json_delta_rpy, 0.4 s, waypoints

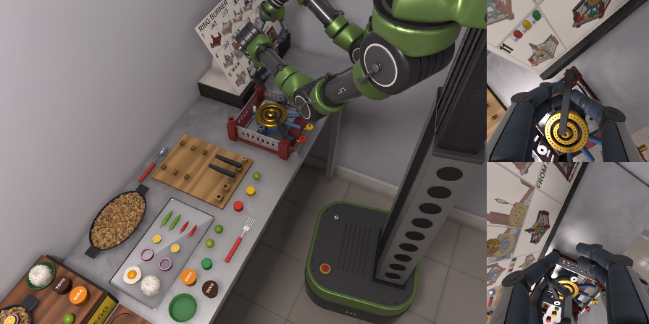R 507 -361 1071, 2 0 -100, -93 -37 -2, 25, tips 0 -21 145, 12 21 146, -12 21 147. L 517 -221 1002, 25 -12 -96, -80 -58 -14, 6, tips 0 11 144, 12 -12 146, -12 -12 146. Base. Camera 134 847 2011, 26 -54 -80, -95 -31 -9

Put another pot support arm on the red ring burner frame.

{"right": {"position": {"x": 0.2, "y": 0.1, "z": -0.1}, "thumb": {"thumb_x": 0.0, "thumb_y": -0.2, "thumb_z": 0.1}, "index": {"index_x": 0.0, "index_y": 0.1, "index_z": 0.0}, "middle": {"middle_x": 0.0, "middle_y": 0.6, "middle_z": -0.1}}, "left": {"position": {"x": 0.2, "y": -2.1, "z": -7.0}, "rotation": {"roll": 4.0, "pitch": 2.1, "yaw": 1.5}, "grip": 0.00, "thumb": {"thumb_x": 0.0, "thumb_y": -26.0, "thumb_z": -15.0}, "index": {"index_x": 0.0, "index_y": 22.3, "index_z": -11.3}, "middle": {"middle_x": 0.0, "middle_y": 23.2, "middle_z": -12.4}}, "base": {"forward": -0.1, "left": -0.1, "turn_left": 0.0}}
